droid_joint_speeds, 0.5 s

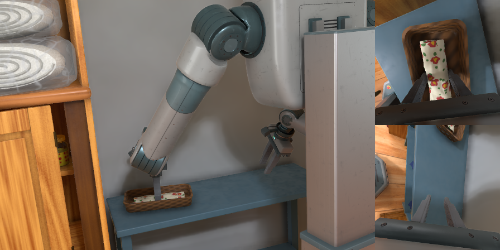R joints -13 12 -24 132 -6 -84 128, 428 -154 121, 54 6 -84, 83 -22 52, 40. L joints 31 19 -36 74 31 -91 94, 617 230 20, 0 1 -100, 93 -37 0, 62. Torso joints 928. Base. Camera -785 769 650, 87 -43 -22, -46 -89 -8

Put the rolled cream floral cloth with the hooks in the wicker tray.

[0.00, 0.00, 0.00, 0.00, 0.00, 0.00, 0.00, 0.69, 0.01, 0.05, 0.04, 0.21, 0.04, -0.17, 0.06, 0.51, 0.000, 0.000, 0.000, 0.000]
